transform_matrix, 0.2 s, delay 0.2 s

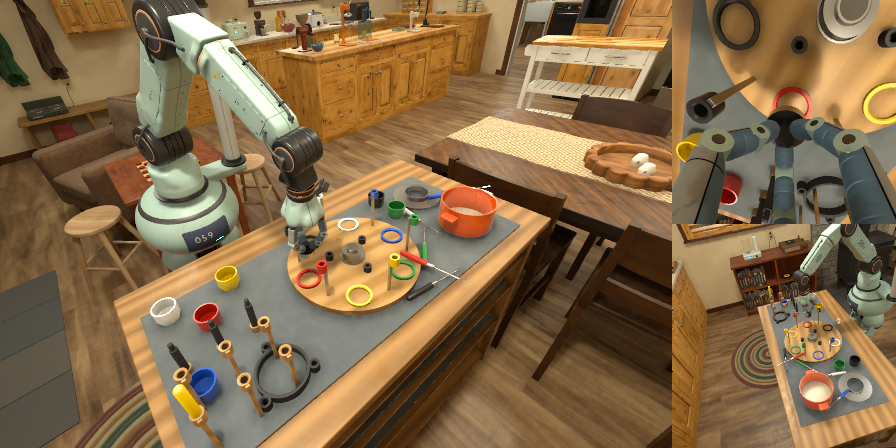R 470 122 145, -12 1 -99, 97 -20 -12, 12, tips 0 -13 146, 13 7 146, -12 7 146. Base. Camera 973 -177 639, -62 49 -61, 65 75 -6
matrix: 0.199 0.973 -0.119 0.470 0.980 -0.198 0.015 0.122 -0.009 -0.119 -0.993 0.145; gripper: 0.012; thumb: 0.000 -0.013 0.146; index: 0.013 0.007 0.146; middle: -0.012 0.007 0.146
base: 0.000 0.000 0.000

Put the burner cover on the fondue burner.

matrix: 0.150 0.982 -0.115 0.495 0.989 -0.150 0.011 0.215 -0.007 -0.115 -0.993 0.123; gripper: 0.000; thumb: 0.000 -0.004 0.142; index: 0.001 0.001 0.140; middle: -0.001 0.001 0.140
